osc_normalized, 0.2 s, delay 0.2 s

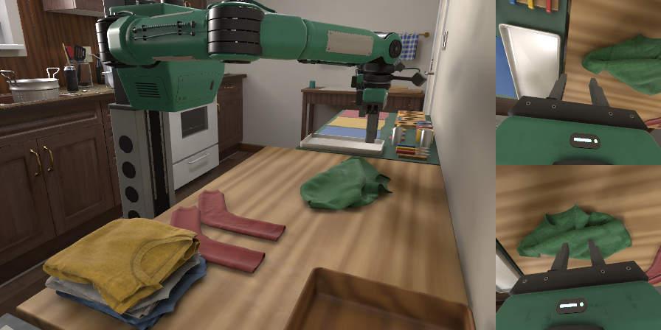R 689 -55 147, 0 1 -100, 1 -100 -1, 38. L 630 210 163, -1 0 -100, 1 -100 0, 45. Base. Camera 778 -946 352, -42 85 -32, 90 44 -1

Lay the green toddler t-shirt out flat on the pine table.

[0.054, -0.150, 0.001, 0.000, 0.000, 0.000, 0.24, 0.108, -0.131, -0.036, 0.000, 0.000, 0.000, 0.17, 0.000, 0.000, 0.000]
